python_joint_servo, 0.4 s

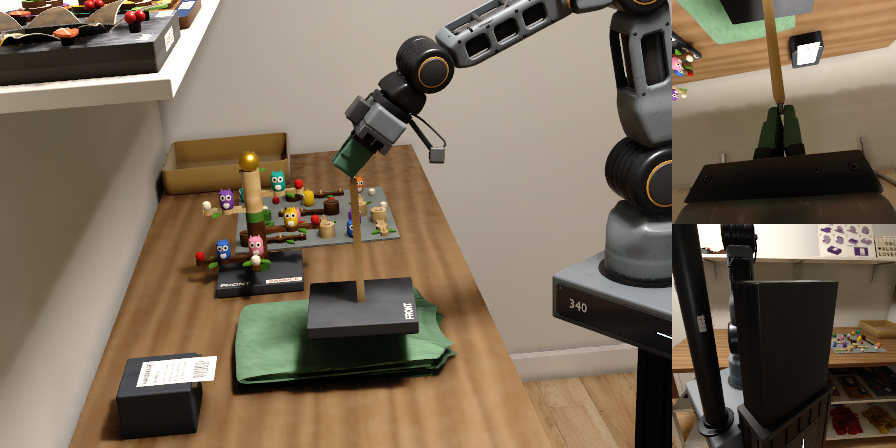R joints 28 1 111 -10 27 15, 490 -245 1169, 55 -38 -74, 57 82 0, 5. Torso joints 523. Base. Camera 1385 857 1594, -58 -74 -34, -77 64 -8
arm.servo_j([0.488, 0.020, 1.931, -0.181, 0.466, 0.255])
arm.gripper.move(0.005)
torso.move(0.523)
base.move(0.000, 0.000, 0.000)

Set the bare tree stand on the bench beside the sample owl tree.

arm.servo_j([0.835, -0.122, 2.067, 0.357, 0.507, -0.512])
arm.gripper.move(0.000)
